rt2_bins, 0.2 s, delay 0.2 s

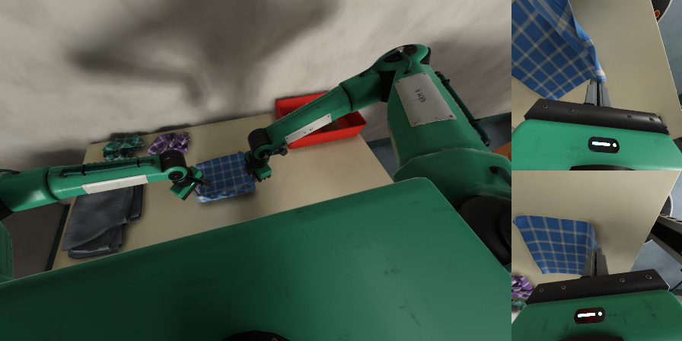R 429 -93 181, -3 10 -99, -96 -28 0, 2. L 432 146 153, -4 -4 -100, -71 71 0, 2. Base. Head -14 60. Camera 121 -16 802, 48 -12 -87, -25 -97 0

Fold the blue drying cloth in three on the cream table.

0 127 128 127 128 128 128 255 127 129 126 128 128 128 245 128 128 128 128 128
